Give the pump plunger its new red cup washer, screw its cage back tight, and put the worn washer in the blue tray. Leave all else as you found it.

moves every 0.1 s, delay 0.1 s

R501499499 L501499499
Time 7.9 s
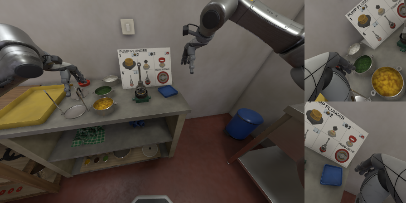C540 R545550377500600500498500600104t509490633i525612635m507613635r489613631e618527311 L409567355500600500502500400104t509510633i525388635m506387635r489387631e355561274

R501497499 L501497499
R500492499e499494501 L500492499e501494502
R500486499e499487501 L500485499e501487501
R501479498e499482501 L500479498e501482502
R501475498e498480501 L501475498e501479503
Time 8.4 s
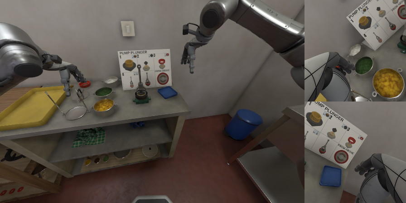C540 R545549377500600500498500600104t509490633i525612635m507613635r489613631e618527311 L409566355500600500502500400104t509510633i525388635m506387635r489387631e355560274

R501477499e498481502 L501476499e502480503
R501479499e498481502 L500478499e501481503
R500481499e499482501 L500481499e501482502
R500482499e499483501 L501482499e501484502
R501481498e499484501 L501481499e501483502
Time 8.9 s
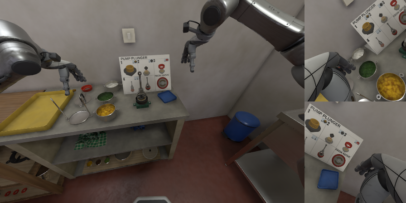C540 R545548378500600500498500600104t509490633i525612635m507613635r489613631e617526311 L409565355500600500502500400104t509510633i525388635m506387635r489387631e356559275

R501483498e499485501 L501483499e501484502
R501484499e499486502 L501484498e501486502
R501481499e499483502 L501481498e501484502
R501479499e499480501 L500479499e501481502
R501481498e499482501 L500480499e501482502
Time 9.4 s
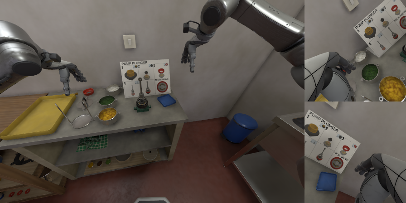C540 R545548377500600500498500600104t509490633i525612635m507613635r489613631e617526311 L409565354500600500502500400104t509510633i525388635m506387635r489387631e356560274

R500481499e499483502 L501480499e501483502
R500482499e499482502 L501481499e501482501
R501486499e500485501 L500486499e500485500
R501493499e500493501 L500493498
hold
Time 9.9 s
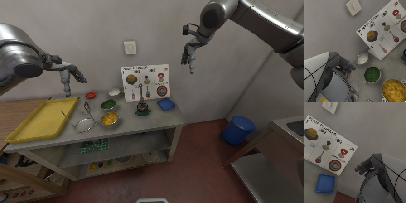C540 R545550377500600500498500600104t509490633i525612635m507613635r489613631e618527311 L409567354500600500502500400104t509510633i525388635m506387635r489387631e355561274

hold
hold
R501498498 L501498499 B504501500
B514504500
B526508500
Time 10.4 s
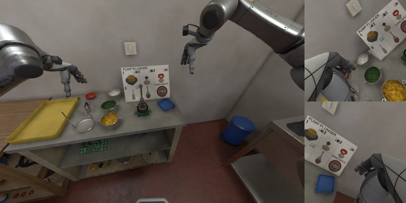C540 R545549378500600500498500600104t509490633i525612635m507613635r489613631e617527313 L409566355500600500502500400104t509510633i525388635m506387635r489387631e355561276

B535511500
B541513500
B543514501
B541513501
B535511500
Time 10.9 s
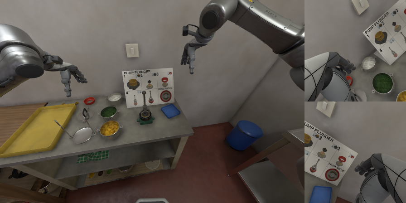C540 R545550377500600499498501600104t509490633i525612635m507613635r489613631e618527310 L409567354500600499502499400104t509510633i525388635m506387635r489387631e356560273

B526509500
B515505500
hold
hold
hold
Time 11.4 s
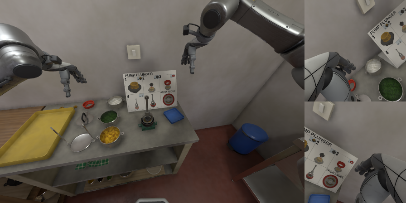C540 R545549377500600500498500600104t509490633i525612635m507613635r489613631e618527310 L409566354500600500502500400104t509510633i525388635m506387635r489387631e355560273

hold
hold
hold
hold
hold
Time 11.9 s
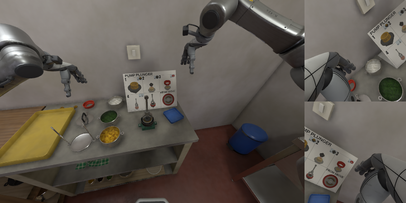C540 R545550377500600500498500600104t509490633i525612635m507613635r489613631e618527311 L409567354500600500502500400104t509510633i525388635m506387635r489387631e355560274

hold
hold
Le498490497
Le493473488
Le493464484
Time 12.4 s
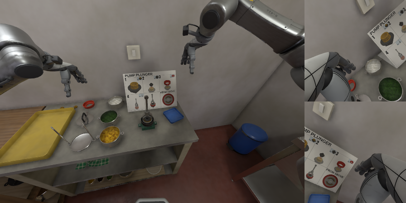C540 R545549377500600500498500600104t509490633i525612635m507613635r489613631e618527311 L409566355500600499502499400104t509510633i525388635m506387635r489387631e354554271

Le495463484
Le498463486
Le499466486
Le501470489
Le502476492
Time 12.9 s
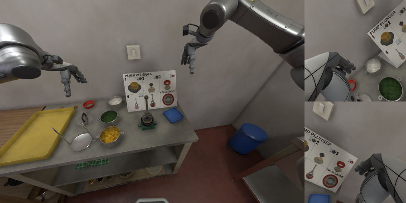C540 R545550377500600500498500600104t509490633i525612635m507613635r489613631e618527311 L409567355500600499502499400104t509510633i525388635m506387635r489387631e352535263

Le503478494
Le503480495
Le503483496
Le503486497
hold
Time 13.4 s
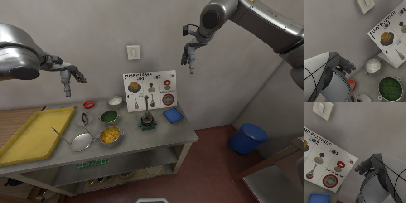C540 R545550377500600500498500600104t509490633i525612635m507613635r489613631e618527311 L409567355500600500502500400104t509510633i525388635m506387635r489387631e354524259

hold
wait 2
Ri499500500m500496500
Ri497500500m499475496r499483501
Ri494500500m499446477r499454491
Ri493500499m500445458r500435460
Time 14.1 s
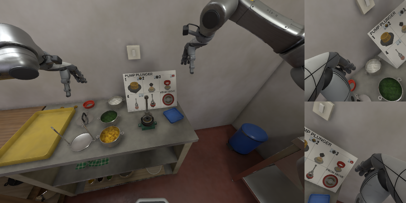C540 R545549377500600500498500600097t509490633i523612635m506594633r488601632e618527311 L409566355500600500502500400104t509510633i525388635m506387635r489387631e354524259

Rm501467455r501453443
Rm501489474r502481455
Rm501497490
Rm500499494r500500494
hold
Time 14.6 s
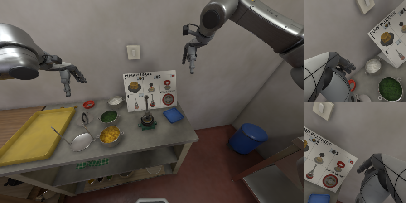C540 R545549377500600500498500600074t509490633i517612634m507547584r489543573e618527311 L409566355500600500502500400104t509510633i525388635m506387635r489387631e354524259

hold
Lr499511501
Lr499545493
Li501500500r500563468
Lr501551444
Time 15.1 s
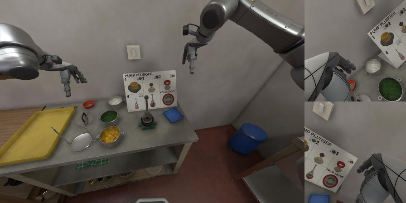C540 R545549377500600500498500600074t509490633i517612634m506547580r489543571e618527311 L409566355500600500502500400104t509510633i525388635m506387635r487420628e354524259

Lr502522451
Lr501504475
Lr500500492
Lr500500498
hold
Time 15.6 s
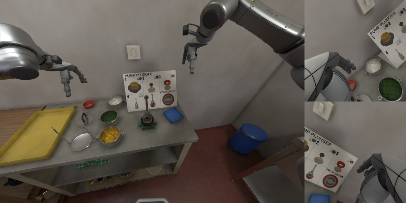C540 R545549377500600500498500600074t509490633i517612634m506547580r489543571e618527311 L409566355500600500502500400104t509510633i526388635m506387635r489457572e354524259

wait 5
R494501497497510500500t501504501i500493502 L495505506500498500500t500498501i500502501m500502500
R486503496493521501500t501507501i499489502 L489513514500494499500
R478507496489530502500t502509500i500487501e464488521 L482521521500488498500
R474511495486537504500t502510500i500489500e459478518 L478526526501484497500
R474513493486540506500t502510500i500490500e460472512 L478528527502482497500
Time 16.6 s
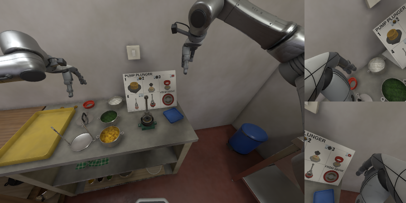C540 R538552376495599488532514594058t510499634i516599636m506547580r489543571e604521318 L403574362502600499515499401102t509508634i526391636m506389635r489457572e354528264

R476513491488541507500t502510500i500490500e464473508 L479527526502481497500
R477512490492542507500t502510500i500490500e467475505 L480526525502481497500
R477513490495542506500t502510500i500490500e468476503 L480527525502481498500
R475515489498543504500t502511500i500490500e467484505 L479528526503481498500
R473515489499544502500t502510500i500495500e465491507 L478528527503481498500
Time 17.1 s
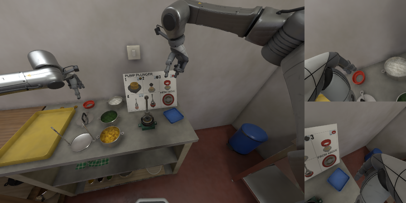C540 R523560371469594486586534539034t513515634i516583636m506547580r489543571e587508320 L391590377508600503549499413101t509508634i526391636m506389635r489457572e357537274

R473515489500544500500t501508500i500494499e464496508 L478528526503481498500
R473515488500544500500t499498500e466503509 L479528526503480499500
R472516487500544500500t500508498i501484497m500500498r500501498 L480528525503480499500
R472516488500544501500t500501500i500499500m501500500r501500500 L481528525504481499500e514521525
R471516488500543501500t500503501m500500501 L481528525504481499500e516520526
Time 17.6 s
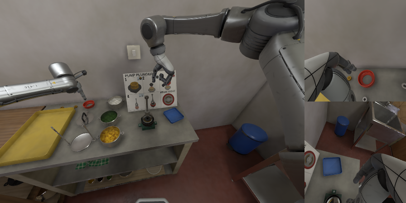C540 R507569366469594515586534462017t514525633i517569634m507547579r489544570e570509324 L379606392510599511577499436101t509508634i526391636m506389635r489457572e363547287

R472517488499543501500t500506500i500497500m500500501r501500500 L481528525504481499500
R474520490499544501500t501517496i502483496m500500497r500500497 L481529525504481499500
R479523492500542501500t500502499i499500500m499500500r499500500 L482531524504481500500
R487522494500534501500t499494501i499510502m500500501 L483532523504481500500
R494519496500525501500m500500502r500500502 L485531521504482501500
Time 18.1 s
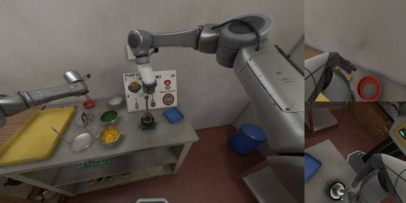C540 R494580362490594532532534411008t516533632i517567634m506547579r489543570e561516328 L368623406508598519594499467101t509508634i526391636m506389635r489457572e375560301

R499516498500513502500 L490527514504487501500
R501513499500504502500 L495522507503494501500
R501507498 L497511502501498501500
hold
L501498499
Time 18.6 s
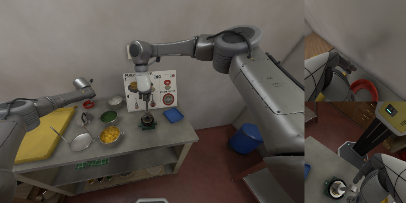C540 R493587361495594534515534407019t515526634i517575636m507547580r489543571e562520329 L363635412505597523598500482101t509508634i526391636m506389635r489457572e382568306

R502499499
hold
hold
R502499498 L502497498
L503497498
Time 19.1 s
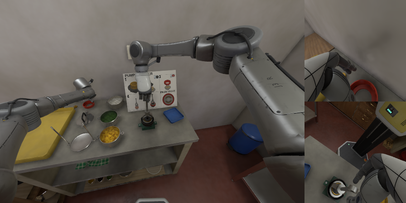C540 R493587362494594534515534407019t515526634i517575636m507547580r489543571e562520329 L363635412504597523598500482101t509508634i526391636m506389635r489457572e382568306

R502498498
hold
L501498499
hold
Rt501503500i500497500
Rt501505500i500495500 L501498498
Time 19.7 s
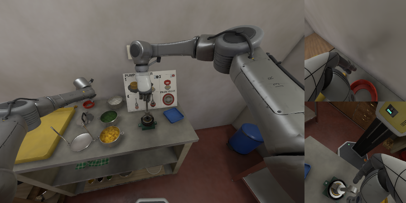C540 R493587361494594534515534407018t515527634i517575636m507547580r489543571e562520329 L363634413504597523598500482101t509508634i526391636m506389635r489457572e382568307

R501499499500499500500i500495500
Rt501504500i500494500
R501500499500499500500i500494500
R501500499500498500500t500503501i500494500
R501499499500497500500t500503501i500494500
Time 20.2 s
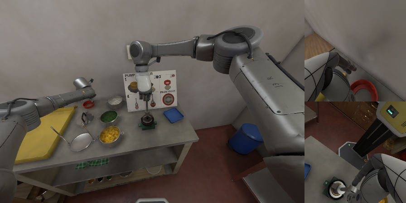C540 R493587362494594533517534408007t516533634i517566636m507547580r489543571e562520329 L363634412504597523598500482101t509508634i526391636m506389635r489457572e382568307

R501499498500495500500t501504500i501494500
R502499498500492500500t501506500
R502499499500488500500t500503499
R502499500500481500500t501509497i502490496m500500499r500500499e493498500
R503499500501473500500t501510497i502488496m500500497r500500497
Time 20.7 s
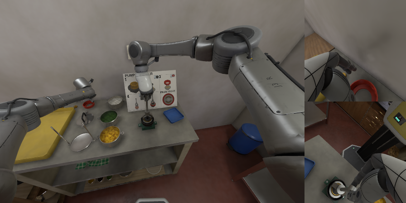C540 R493587361487594531536534413001t516537634i518562636m507547580r489543571e561519329 L363635412504597523598500482101t509508634i526391636m506389635r489457572e382568307

R504499500501464500500t501511497i502486496m500500496
R504499500500456500500t501512496i502486495r500500497
R503499502500451500500t501514496i502485495m500500497r500500497
R503499502501450500500t501515495i502484494m500500497r500500497
R502498502501450500500t502516495i503484494m500500497r500500497
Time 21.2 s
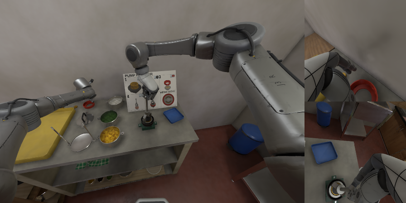C540 R494587362467594511589534469000t516537634i517561636m507547575r489543566e562517328 L363635412504597523598500482101t509508634i526391636m506389635r489457572e382568307

R501499503501449500500t501517494i503482493m500500497r500501497
R500499502501449500500t502516495i503484494m500500497r500501497e507495498
R500498502500450500500t501515495m500500497
R499499502500450500500t501514495i503485494m500500497r500501498
R499499502500449501500t501514496m500501497
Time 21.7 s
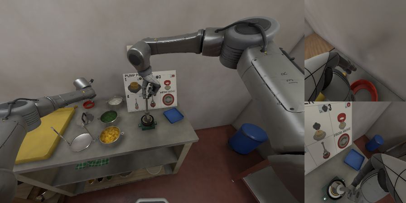C540 R494587363474594479576534555000t516537634i518560636m507547570r489545562e567515327 L363635412504597523598500482101t509508634i526391636m506389635r489457572e382568307

R499498501500453501500t501514496r500501499
R499499499501462501500t502516495i502484494r499502499
R499499499500473502500t502517495
R500499499500483502500t502516495
R500499498500490501500t501515495i502485494
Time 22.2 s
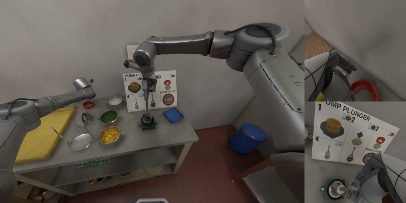C540 R493587363491594468527534590000t516538634i518560636m507548568r488547560e573518327 L363635412504597524598500482101t509508634i526391636m506389635r489457572e382568307

R501499498t501514496i502485495
Rt501513496i502486495
Rt501513496
Rt501512496i502487495
Rt501511497i502488496
Rt501511497i502489496
R501499498t501511496
Rt501511496
Rt501511496i502488496
Rt501514496i502485495
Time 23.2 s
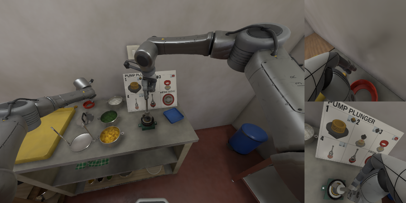C540 R493587363492594467524534591001t516537634i517560636m507548568r488547560e574518327 L363635412504597523598500482101t509508634i526391636m506389635r489457572e382568307

Rt502518494i503482493
Rt502515495i503485494
Rt500506498i501494498
R501499498500501500500t500499500i500501500
R501498498500504500500
R502499498500507500500t500499500i500501500
R502499498500514500500t500499500
R503499497500522500500t500497500i500502500e491496500
